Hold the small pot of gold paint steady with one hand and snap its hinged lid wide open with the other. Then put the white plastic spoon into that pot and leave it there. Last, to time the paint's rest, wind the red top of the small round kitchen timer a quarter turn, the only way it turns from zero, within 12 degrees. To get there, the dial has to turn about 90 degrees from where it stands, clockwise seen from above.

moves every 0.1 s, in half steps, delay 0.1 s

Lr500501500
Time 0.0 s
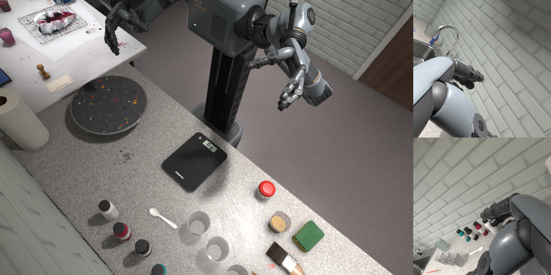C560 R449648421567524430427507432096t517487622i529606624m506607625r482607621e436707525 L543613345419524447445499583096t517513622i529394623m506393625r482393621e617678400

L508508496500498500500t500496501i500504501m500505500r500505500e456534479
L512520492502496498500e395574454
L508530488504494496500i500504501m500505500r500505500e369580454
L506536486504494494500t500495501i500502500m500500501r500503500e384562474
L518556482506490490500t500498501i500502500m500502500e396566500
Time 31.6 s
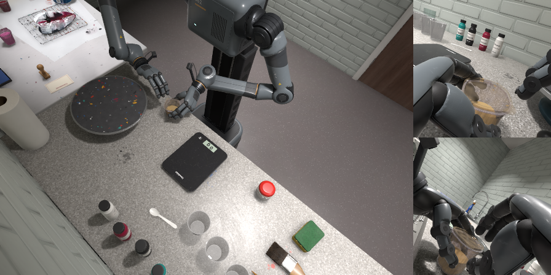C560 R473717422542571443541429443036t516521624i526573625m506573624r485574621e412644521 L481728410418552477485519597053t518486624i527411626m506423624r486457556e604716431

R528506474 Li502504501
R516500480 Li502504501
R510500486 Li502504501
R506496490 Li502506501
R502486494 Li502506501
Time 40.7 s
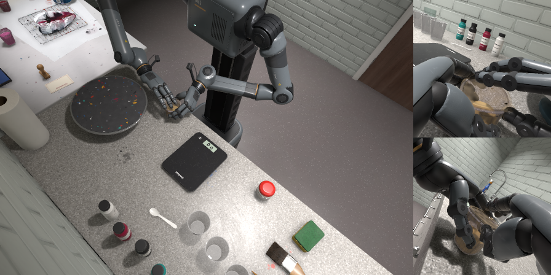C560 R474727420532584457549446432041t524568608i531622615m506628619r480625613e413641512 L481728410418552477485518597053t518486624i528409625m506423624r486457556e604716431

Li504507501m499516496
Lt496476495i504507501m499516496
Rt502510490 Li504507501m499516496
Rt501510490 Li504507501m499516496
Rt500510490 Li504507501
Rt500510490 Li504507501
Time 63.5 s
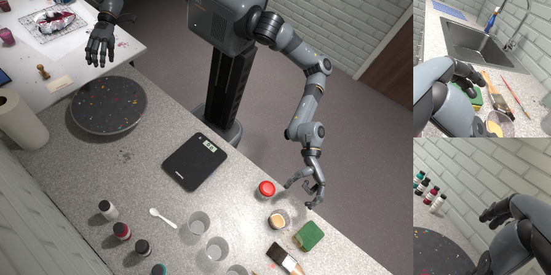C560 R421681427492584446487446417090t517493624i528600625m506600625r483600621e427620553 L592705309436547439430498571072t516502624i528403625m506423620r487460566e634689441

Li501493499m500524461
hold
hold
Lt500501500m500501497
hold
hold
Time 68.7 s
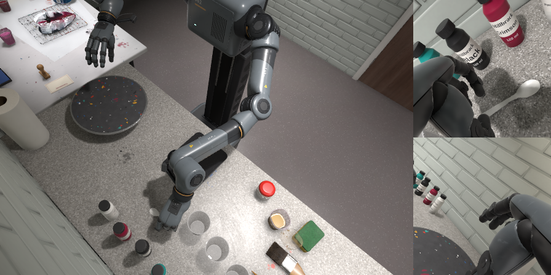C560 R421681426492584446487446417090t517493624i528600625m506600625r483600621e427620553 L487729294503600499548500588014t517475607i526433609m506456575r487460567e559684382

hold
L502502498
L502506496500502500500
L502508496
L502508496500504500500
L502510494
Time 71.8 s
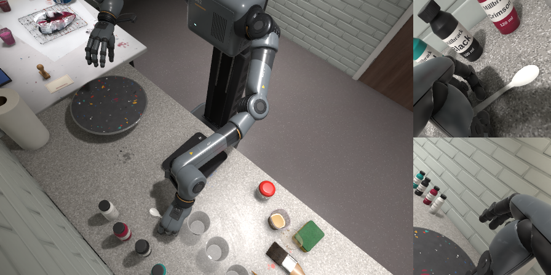C560 R421681427492584446487446417090t517493624i528600625m506600625r483600621e427620553 L488738292503600498550501586005t517470608i525439609m506456575r487460567e557686383

Lt500498500i500505500
Lt500497500i500505500
Lt500496500i500505500
Lt500496500i500505500
Lt500499500i500501500m500500499
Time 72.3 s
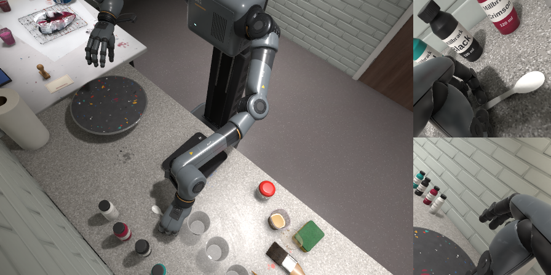C560 R421681427492584446487446417090t517493624i528600625m506600625r483600621e427620553 L488738292503600498551501586000t517468608i525446609m506456575r487460567e557686383

Lt501497499i500502498m500500497r500500498
Lt501497498i500503497r500500497
Lt501495498i500504498m500500497
Lm500500497r500500497
Lm500500497r500500497
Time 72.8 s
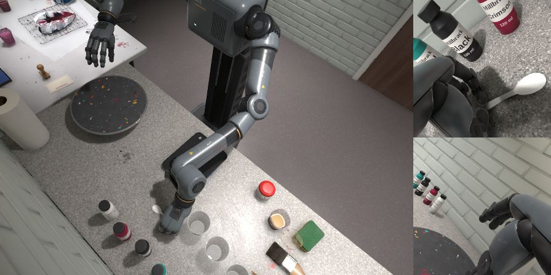C560 R421681427492584446487446417090t517493624i528600625m506600625r483600621e427620553 L488738292503600498550501586000t517467607i525446608m506456572r487460564e557686383

hold
L500502500m500500497r500500497
L500496500
L500486500
L500476500m500500497r500499498
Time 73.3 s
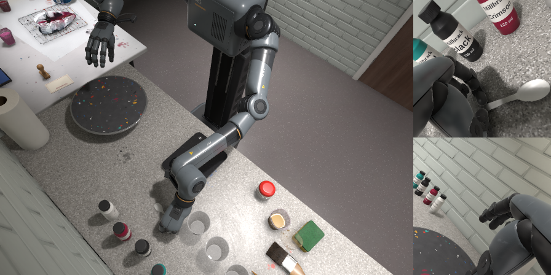C560 R421681426492584446487446417090t517493624i528600625m506600625r483600621e427620553 L488737292503600498550500586000t517467607i524447609m506456568r487460560e557686383

L500462500500502500500
L498444498500504500500
L498430498498504500500
L504428496494506498500
L514434494492510496500
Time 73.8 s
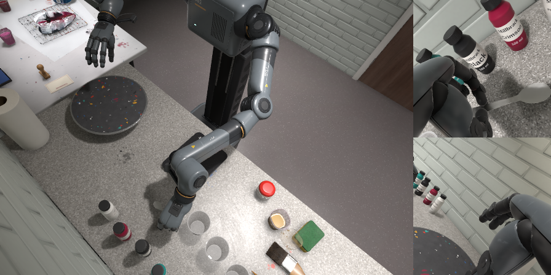C560 R421681426492584446487446417090t517493624i528600625m506600625r483600621e427620553 L487724292503600496553501585000t517467608i524447609m506456565r487459558e559683381

L530440488488516496500
L544448485486520494500
L554452483482522494500
L558454483480526494500
L560458485480526494500
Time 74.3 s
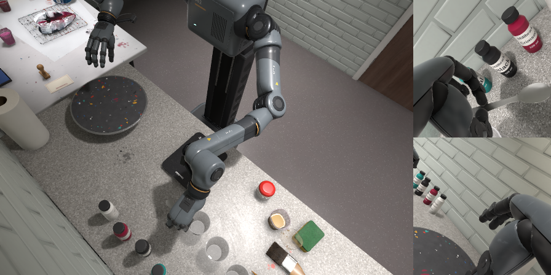C560 R421681426492584446487446417090t517493624i528600625m506600625r483600621e427620553 L498708288506598481567510574000t517467608i524447609m506456565r487459558e569679379

L560460487480526494500
L562464487480526492500
L562468487480526492500e562476509
L562472489480526494500
L564478491482526494500
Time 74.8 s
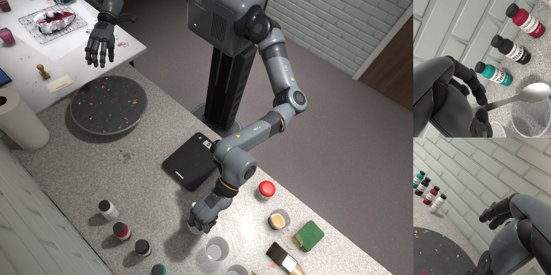C560 R421681426492584446487446417090t517493624i528600625m506600625r483600621e427620553 L514698283506592461584517552000t517467608i524447609m506456565r487459558e587674381

L564484491482524492500
L564488493480524492500
L564490495480526494500
L566492495480526494500
L566492495480526492500
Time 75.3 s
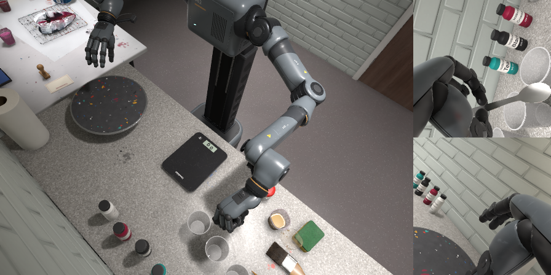C560 R421681426492584446487446417090t517493624i528600625m506600625r483600621e427620553 L532694280500583444594519527000t517467608i524447609m506456565r487459558e602669385

L566494497480526492500
L566494499482524492500
L566494501482524494500
L568496501480526494500
L570498501480526492500
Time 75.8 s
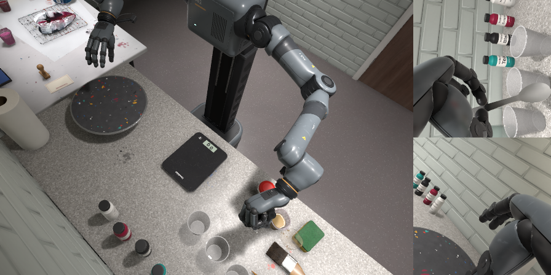C560 R421681426492584446487446417090t517493624i528600625m506600625r483600621e427620553 L549692279490571431599515502000t517467608i524447609m506456565r487459558e611667391

L570498503480526492500
L566500503480526492500
L558510507482524492500
L546518509486518494500
L528532510490514496500
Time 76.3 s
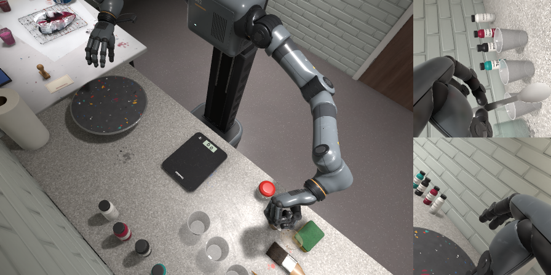C560 R421681426492584446487446417090t517493624i528600625m506600625r483600621e427620553 L566692280477559423597507477000t517467608i524447609m506456565r487459558e614672395

L512534510494508496500
L504520506
hold
L498498500500500500500
hold
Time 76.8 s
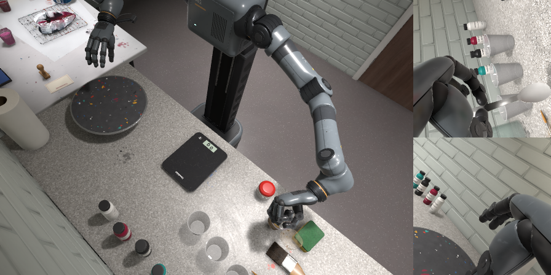C560 R421681426492584446487446417090t517493624i528600625m506600625r483600621e427620553 L569697282475557422596504472000t517467608i524447609m506456565r487459558e615676397

L500500500
L502506502
L504518506498500502500
L506532512496500504500e510518516
L508542516494500504500
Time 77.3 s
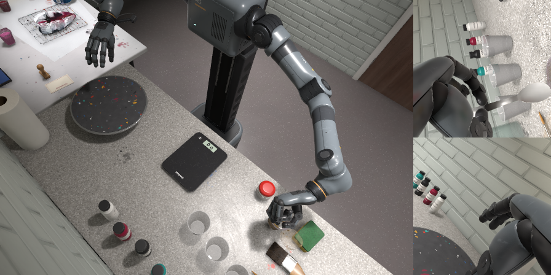C560 R421681426492584446487446417090t517493624i528600625m506600625r483600621e427620553 L569700282474556421596505472000t517467608i524447609m506456565r487459558e615677398

L510548516496500504500
L508546512
L506542508
L504536506
L504528506
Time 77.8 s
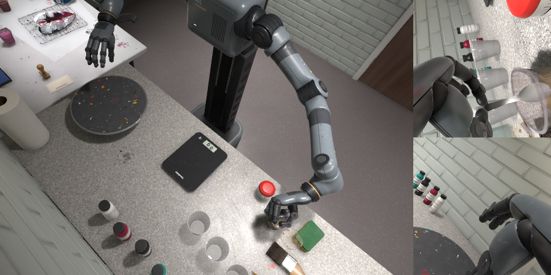C560 R421681426492584446487446417090t517493624i528600625m506600625r483600621e427620553 L571712286473553420596506472000t517467608i524447609m506456565r487459558e616684402

L504520506
L504512504502500498500
hold
hold
L498500500
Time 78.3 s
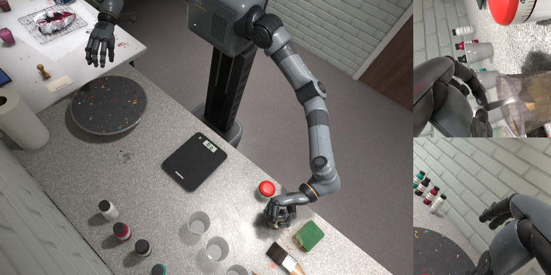C560 R421681426492584446487446417090t517493624i528600625m506600625r483600621e427620553 L572716287473554420596505472000t517467608i524447609m506456565r487459558e616686403

hold
L500500500i500502499m500499500r500499500
Lt500498499i500501500
Lt500501500i500499500m500501500r500501500
Lm500501500r500501500
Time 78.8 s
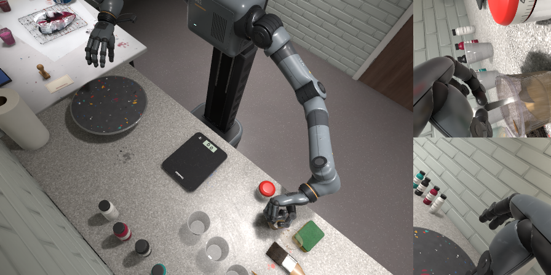C560 R421681426492584446487446417090t517493624i528600625m506600625r483600621e427620553 L572716286473554420596505472000t517467608i524447609m506456565r487458558e616686403

Lt500503500i500498500
Lt500504500i500494500m500500502r500500501
Lt500509501i501488500m500500505r500501504
Lt500509501i501486500m500500506r500501506
Lt500506501m500500506r500501506
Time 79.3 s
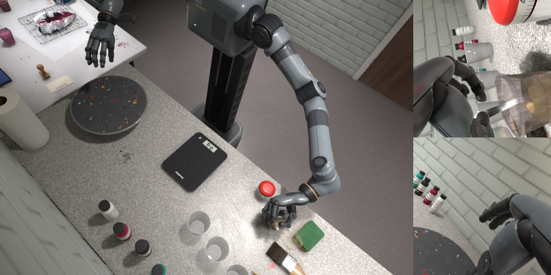C560 R421681426492584446487446417090t517493624i528600625m506600625r483600621e427620553 L572716286473554420596505472009t517473608i525438609m506457568r487460561e616686403

Lt500502499m500500505r500500504
Lt500500499r500500503
hold
Lm500499501
L500498502
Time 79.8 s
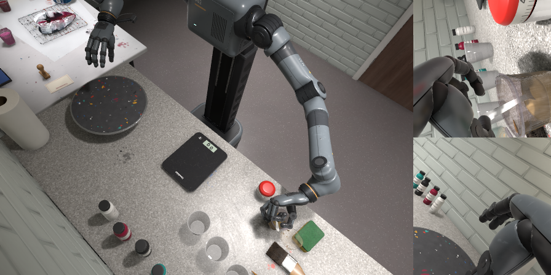C560 R421681426492584446487446417090t517493624i528600625m506600625r483600621e427620553 L572716286473554420596505472016t517477608i526431609m506457574r487460567e616686403

L502496504
L506488514
L508478524e524490522
L509464532e534484529
L511450536e535482533
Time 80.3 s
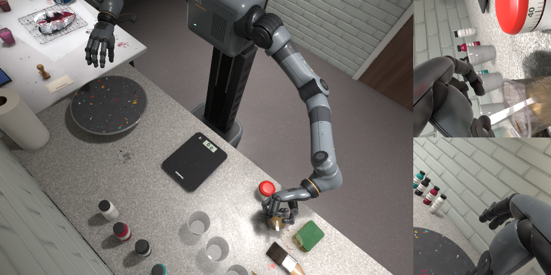C560 R421681426492584446487446417090t517493624i528600625m506600625r483600621e427620553 L573712290473554420596505472017t517477608i526431609m506456575r487460567e619685406

L511438534e532480529
L508430526e526474520
L504452514e516482510
Le506492502
hold
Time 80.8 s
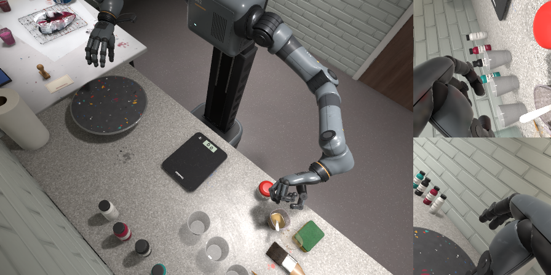C560 R421681427492584446487446417090t517493624i528600625m506600625r483600621e427620553 L575698297473554420596505472017t517477608i526431609m506456575r487460567e627679412

L500500498
Lt500502500i500498500
L500500506504492504500t500508501i501493500
L498504512512480508500t500513506i501487506
L498510516520470510500t500516512i501484513
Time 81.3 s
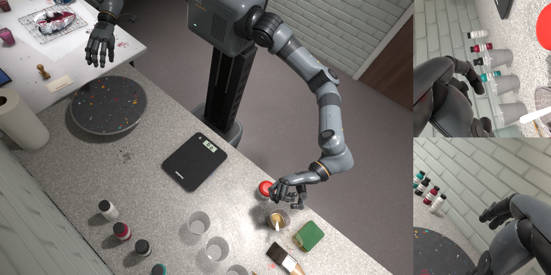C560 R421681426492584446487446417090t517493624i528600625m506600625r483600621e427620553 L575699297476556421597508476023t517481608i526427609m506456575r487460567e627679413

L498510518524462512500t500517514i501485514
L498510520526458514500e530454528
L496510520526458516500i500496504
L496512520526458516500i500498501
L496514522526458516500i500498501
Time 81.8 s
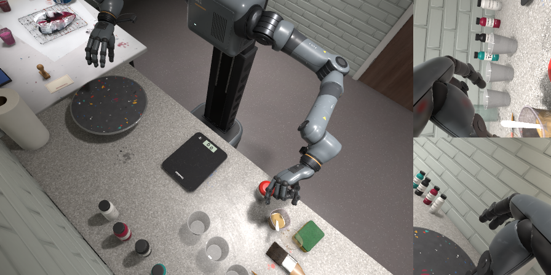C560 R421681427492584446487446417090t517493624i528600625m506600625r483600621e427620553 L575702303495571430597521515051t517500623i528408625m506456575r487460567e634670420

L496512522526458516500
L496512520528456516500
L498510518528456516500
L500510516526456516500
L500512516526456516500
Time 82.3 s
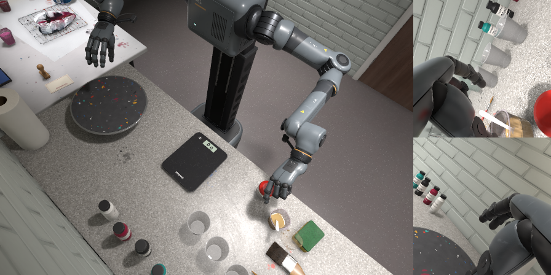C560 R421681426492584446487446417090t517493624i528600625m506600625r483600621e427620553 L575706309507587451579525556052t517500623i528407625m506456575r487460567e636668422

L500514518526456516500
L500512518526458516500
L500512520528458516500
L500512518528458516500
L500512518526458514500
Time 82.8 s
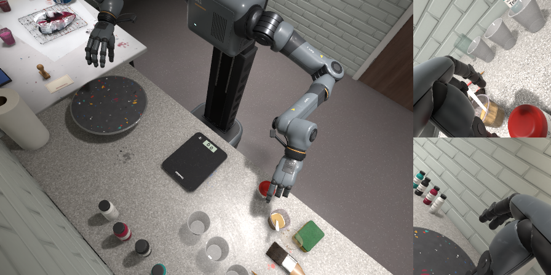C560 R421681427492584446487446417090t517493624i528600625m506600625r483600621e427620553 L575710315508597478546516587052t517500623i528407625m506456575r487460567e633676421

L500512516524462512500
L502512514522468512500
L502508510516476510500
L500506508512482506500
L500502506506490502500
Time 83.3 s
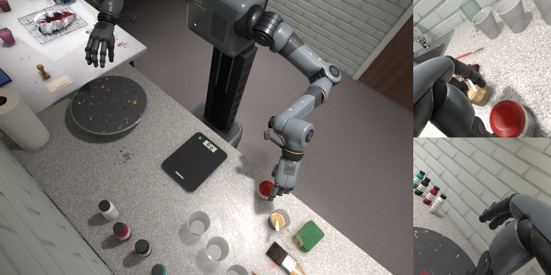C560 R421681426492584446487446417090t517493624i528600625m506600625r483600621e427620554 L575713319501600498517502599052t517500623i528407625m506456575r487460567e630678418

L500500502502496500500
hold
L500500500
L500502500t500498500i500501500
L498516504t500493495i500506496
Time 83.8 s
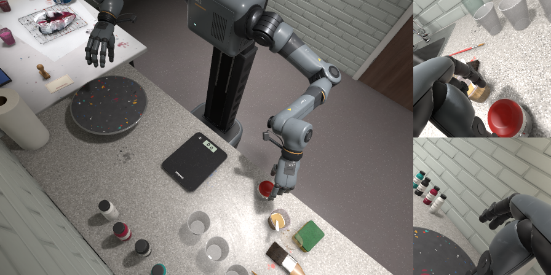C560 R421681426492584446487446417090t517493624i528600625m506600625r483600621e427620553 L575713320500600500514500599052t517500623i528407625m506456575r487460567e630678417

L496534510t500487487i499511489
L496540510t500487485i499512485e502508508
L496538506t500491489i499510488e502506506
L498534502t500498500i500503499r500500499e498508504
L500532500t500501499i500500499r500499500e498510506
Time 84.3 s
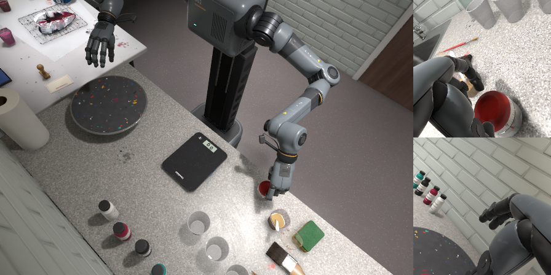C560 R421681426492584446487446417090t517493624i528600625m506600625r483600621e427620553 L574722321501600500514500599028t517484609i527422610m506456575r487460567e630680419

L500520500t500500499i500500499
Lt501496498i500505497m500500499r500500499
Lm500500498r500500498
L500508500m500500497
Lr500500498
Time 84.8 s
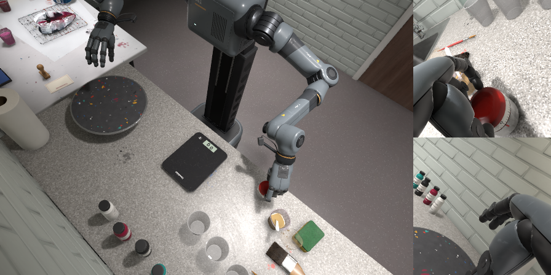C560 R421681427492584446487446417090t517493624i528600625m506600625r483600621e427620553 L574724321500600500514500599032t517486609i527419610m506456573r487460565e630681420

hold
hold
hold
L500514500
L500520500
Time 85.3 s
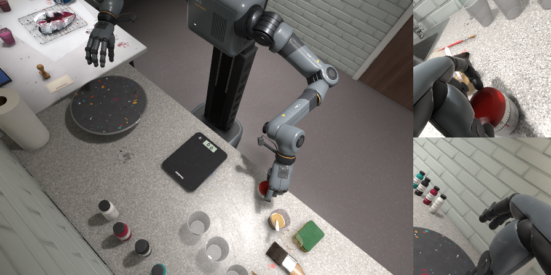C560 R421681427492584446487446417090t517493624i528600625m506600625r483600621e427620553 L574724321500600500514500599032t517486609i527419610m506456572r487460564e630681420

L500528500
L500534500
L502536500504500500500t501495500m500500499r500500499
L502536498
L502532500t501494500
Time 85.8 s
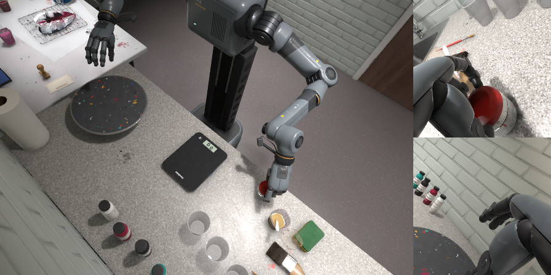C560 R421681427492584446487445417090t517493624i528600625m506600625r483600621e427620554 L573726321500600499514501599034t517487609i527419609m506456571r487460563e630682420

Lt501493500i499508500m500500499r500499499
hold
Lt501492500i499509500m500500498r500499498
Li499510500m500500498
L504534500t502491500m500500498
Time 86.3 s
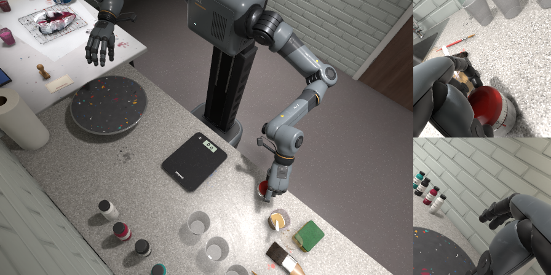C560 R421681428492584446487445417090t517493624i528600625m506600625r483600621e427620553 L573726322500600499514501599033t516487609i527418609m506456569r487459561e629683420

L504538500t502490499i499511499m500500498r500500499
L506540500
L506542500t502489499i499513499m500500498r500500498
hold
L506544500t502488499i499514499m500500498r500499498
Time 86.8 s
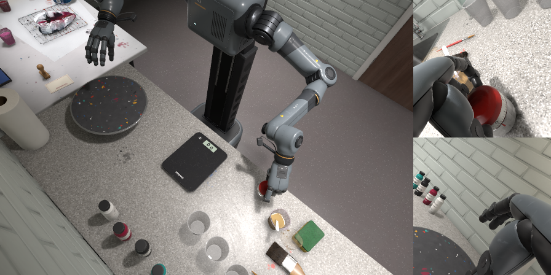C560 R421680428492584446487445417090t517493624i528600625m506600625r483600621e427620554 L573726322499600498514502599033t515487608i527418609m506456567r487459559e629683420

L506546500506514500500t503487499i499515498
L506546500506532500500m500499498r500499498
L508546500506552498500t503487499i499515499
L508544502506566498500
L506544502506572498500
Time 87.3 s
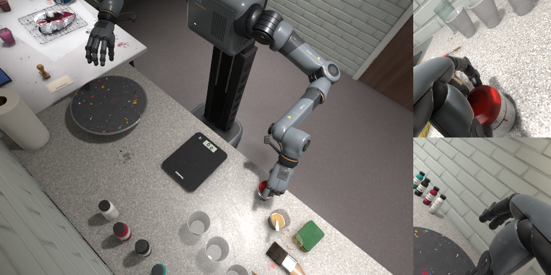C560 R421680428492584446487445417090t517493624i528600625m506600625r483600621e427620553 L573727322498600498541503591034t515487608i527417608m506455564r486457557e631680420

L506546502506572496500
L506544504506572496500
L506544504506574496500
L506544504506574498500
L506540504506574498500
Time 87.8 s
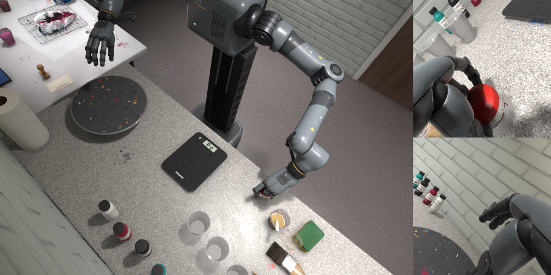C560 R421681428492584446487445417090t517493624i528600625m506600625r483600621e427620554 L573728321498600498589503546035t515487608i527416609m506455563r486457557e630674414

L506542504506574498500
L506544506504574498500
L506544506504564498500t503486499i499517497
L506544506504552498500
L506544506504532498500
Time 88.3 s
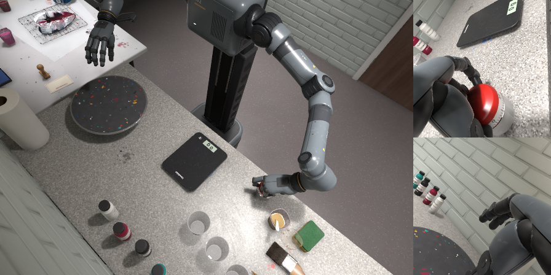C560 R421681427492584446487445417090t517493624i528600625m506600625r483600621e427620554 L573728321496600499599503486035t515487608i527417609m506454563r486457557e618676400

hold
hold
L508526506t502488499i499515498
L508510506t501495500i500506500
L506506502t500501500i500500501
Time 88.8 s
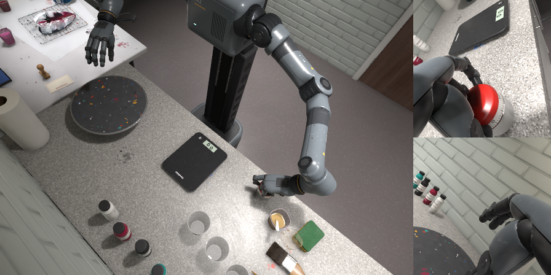C560 R421681427492584446487445417090t517493624i528600625m506600625r483600621e427620554 L573728321496600500597503477035t515487608i527417609m506454564r486457557e615676397

L504504502502502498500t501502501i500499501
L504502502t500503503i500499503
Lt501502503i500499504
L502494500t500505507i500497507
L500482500t500508511i500492513m500501505r500501505
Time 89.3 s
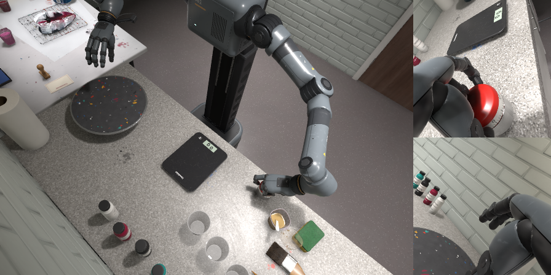C560 R421681426492584446487446417090t517493624i528600625m506600625r483600621e427620553 L574727322498600501597502476039t515490611i528413613m506455564r486457557e615675397

L500468500t501511511i500491510m500500506
L500458500t501511507i500496506m500500506r500501505
L498452500t502506503i500499501m500500506r500501505
L496450500r500501505
L494446500m500501504
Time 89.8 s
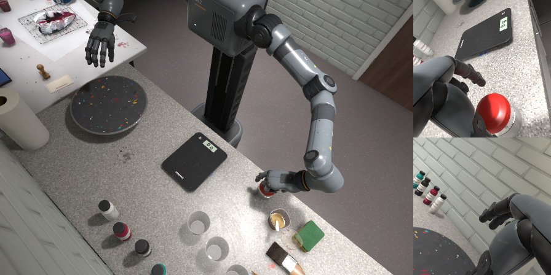C560 R421681426492584446487446417090t517493624i528600625m506600625r483600621e427620553 L574717322498600501597502476057t516503624i528404625m506455572r487459564e617672397

L490446498
L492464500
hold
hold
hold
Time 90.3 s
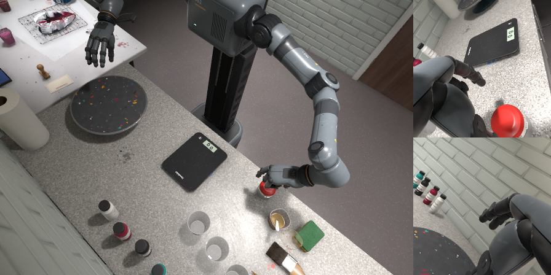C560 R421681427492584446487446417090t517493624i528600625m506600625r483600621e427620554 L573708321498600501597502476056t517503624i528404625m506456575r487459566e617668396

hold
hold
hold
hold
hold
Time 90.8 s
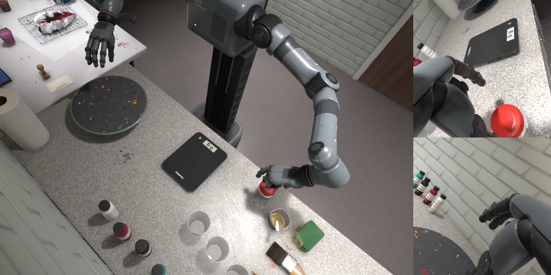C560 R421681427492584446487446417090t517493624i528600625m506600625r483600621e427620554 L573708321498600501597502476056t517503624i528404625m506456575r487459566e617669396

hold
hold
hold
hold
hold
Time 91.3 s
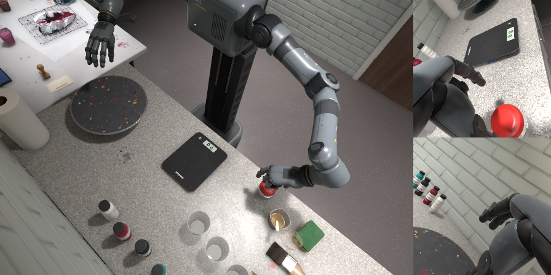C560 R421681427492584446487446417090t517493624i528600625m506600625r483600621e427620554 L573708321498600501597502476056t517503624i528404625m506456575r487459566e617669396

hold
hold
hold
